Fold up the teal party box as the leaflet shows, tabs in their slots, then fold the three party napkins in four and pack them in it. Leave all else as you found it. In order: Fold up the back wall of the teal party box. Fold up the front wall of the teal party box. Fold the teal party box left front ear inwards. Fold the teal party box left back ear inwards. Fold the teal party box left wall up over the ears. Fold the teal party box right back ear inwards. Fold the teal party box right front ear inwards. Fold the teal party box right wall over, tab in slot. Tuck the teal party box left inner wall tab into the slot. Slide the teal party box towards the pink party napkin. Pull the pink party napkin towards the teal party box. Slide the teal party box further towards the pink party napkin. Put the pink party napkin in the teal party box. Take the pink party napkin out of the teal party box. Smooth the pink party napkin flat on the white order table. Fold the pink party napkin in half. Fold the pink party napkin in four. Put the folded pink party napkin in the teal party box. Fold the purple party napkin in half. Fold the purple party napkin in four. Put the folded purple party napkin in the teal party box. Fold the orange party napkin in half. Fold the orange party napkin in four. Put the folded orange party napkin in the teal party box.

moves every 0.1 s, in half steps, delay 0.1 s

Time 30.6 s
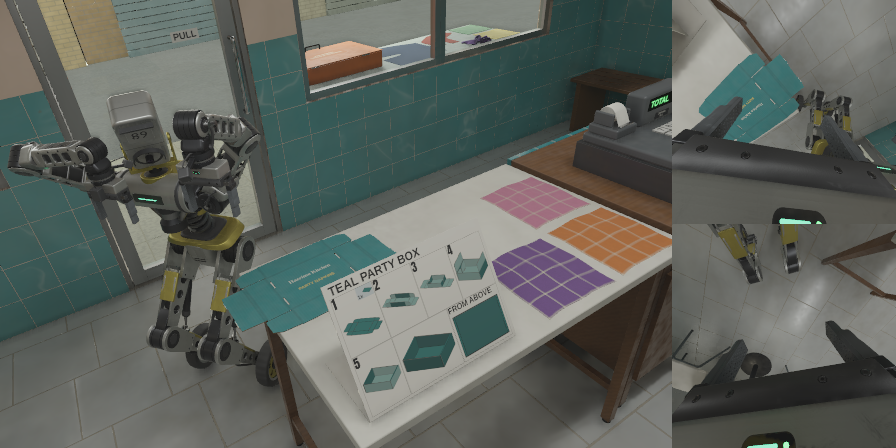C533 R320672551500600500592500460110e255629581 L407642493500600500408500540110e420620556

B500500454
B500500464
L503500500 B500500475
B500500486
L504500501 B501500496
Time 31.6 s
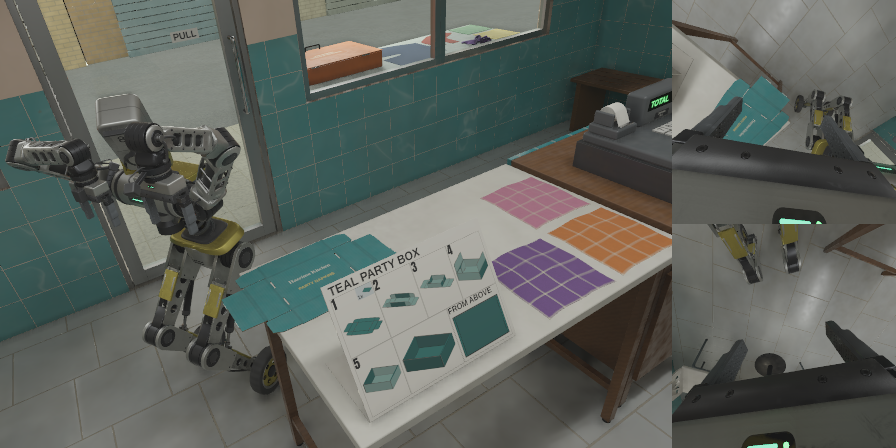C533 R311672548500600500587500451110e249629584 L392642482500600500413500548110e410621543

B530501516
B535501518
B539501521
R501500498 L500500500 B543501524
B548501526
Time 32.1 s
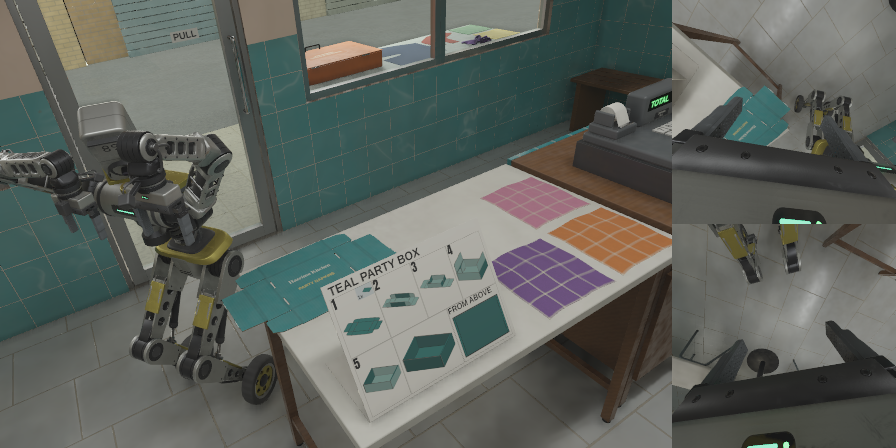C533 R307672529500600500591500458110e243629561 L393641469500600500409500542110e407621531

B552501528
B555501530
B558502532
B562502533
B565502535
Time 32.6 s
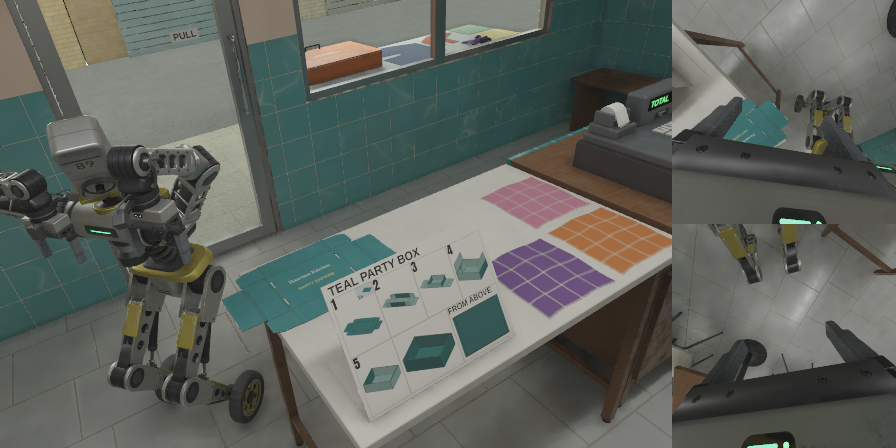C533 R303672499500600500595500468110e236629523 L396641449500600500405500531110e402621513

B567502536
B569502537
B571503538
B572503539
B573503540
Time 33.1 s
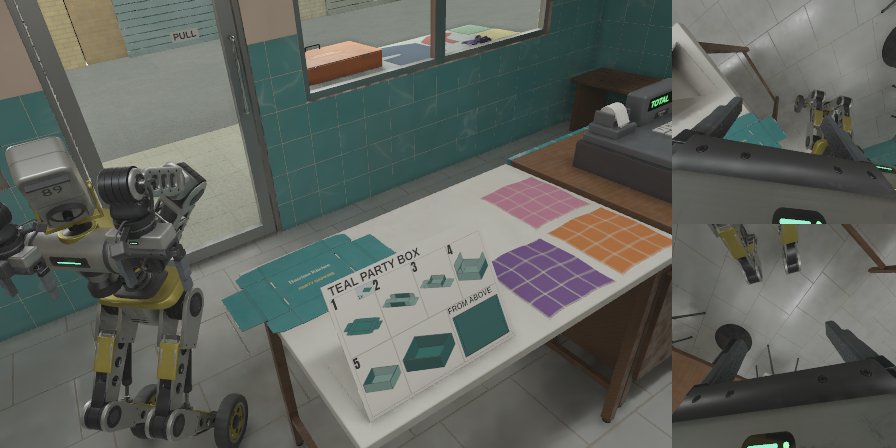C533 R304672461500600500598500482110e234629475 L402642425500600500402500517110e400621489

L502500501 B574503541
B575503541
B575502540
B574502540
B573503540
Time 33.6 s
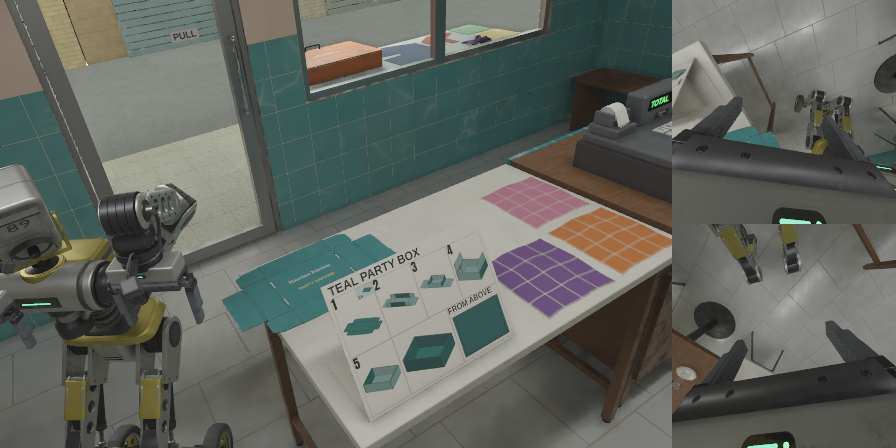C533 R310672422500600500600500497110e239629425 L413642401500600500400500502110e401621464

B572503539
B571503538
B569502537
B567502536
B565502535
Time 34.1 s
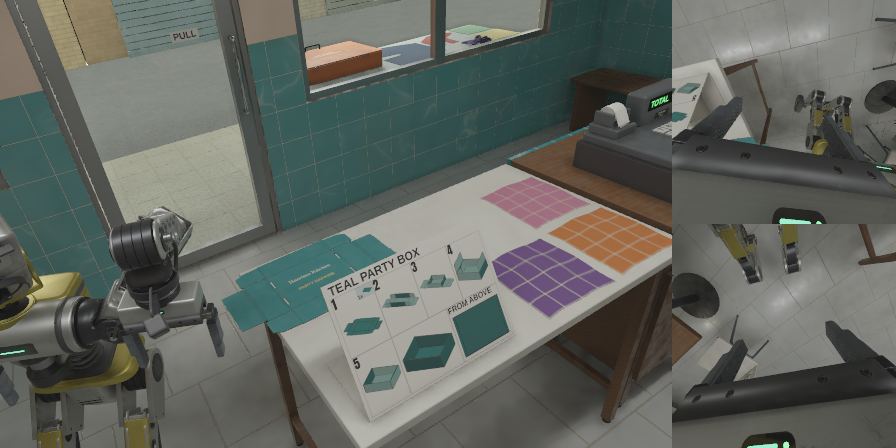C533 R322672386500600500599500512110e251629378 L427642380500600500401500488110e406621440

B562502534
B558502532
B555501530
B551501528
B548501526
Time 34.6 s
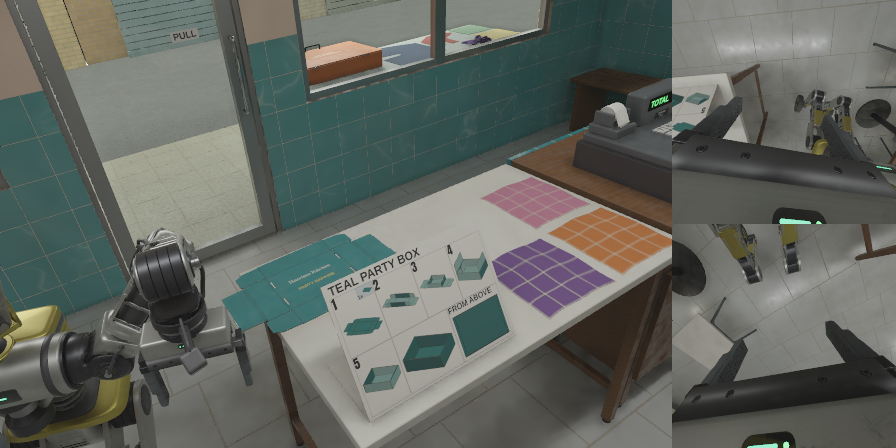C533 R335672357500600500597500523110e266629342 L440642364500600500403500476110e412621422

B543501523
L500500500 B539501521
R499500502 B534501518
L498500499 B530500516
B525500513
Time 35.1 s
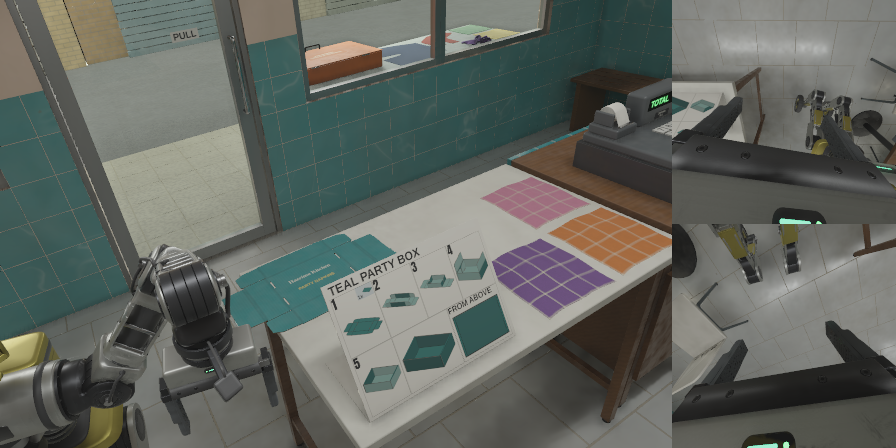C533 R346672340500600500595500531110e278629319 L450642355500600500405500469110e417621410

B520500511
B514500508
B509500505
B504500502
B502500503
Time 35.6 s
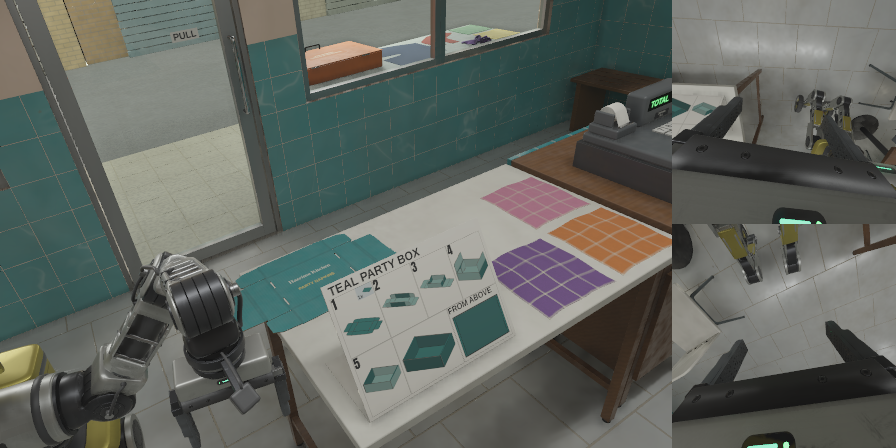C533 R350672334500600500594500533110e282629312 L453642351500600500406500466110e419621406

B504500508
B508500516
B512500523
L502500501 B515501530
B518501536
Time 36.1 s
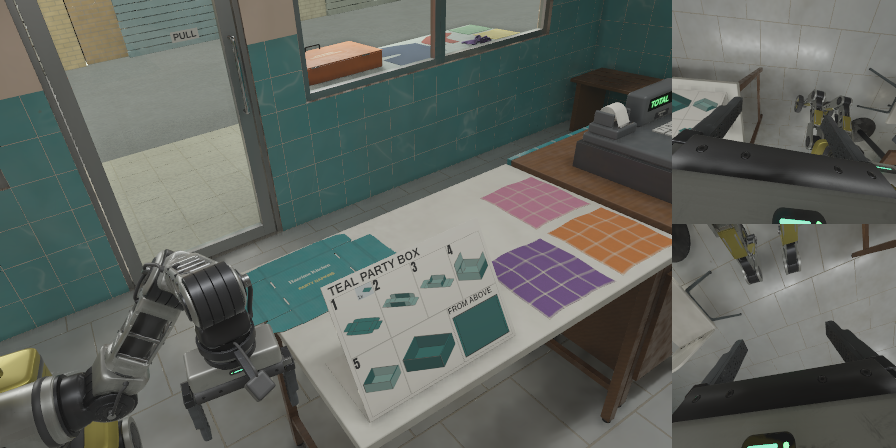C533 R355672332500600500592500540110e289629305 L457641357500600500408500460110e420621408

B521501543
B525501549
B527501554
L502502501 B530501559
B532502565
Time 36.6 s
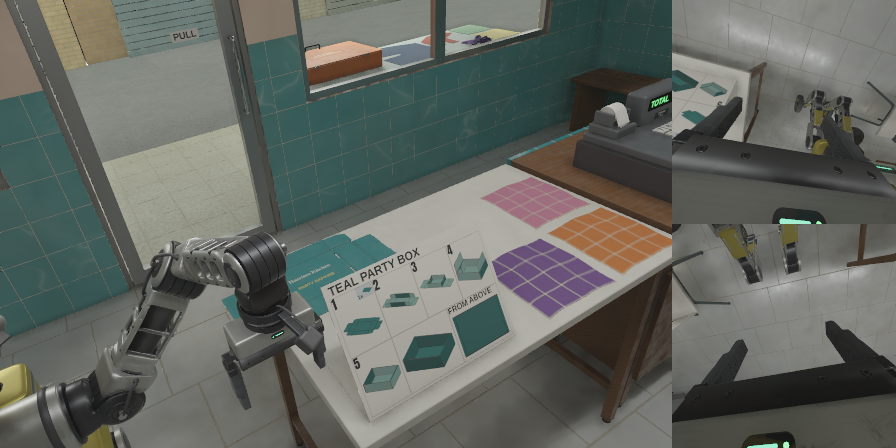C533 R372672329500600500583500556110e313629289 L468642372500600500418500443110e421621416

R502500501 B534502569
B536503573
B538503576
B539503579
B540503581
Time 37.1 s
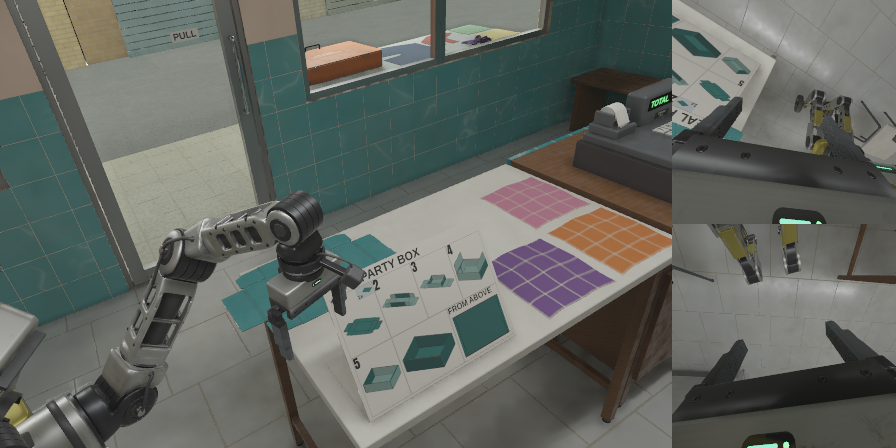C533 R398672329500600500564500577110e352629275 L478642397500600500437500423110e421621426

L499500502 B541503583
B541503584
B541503585
B542503585
B542503584
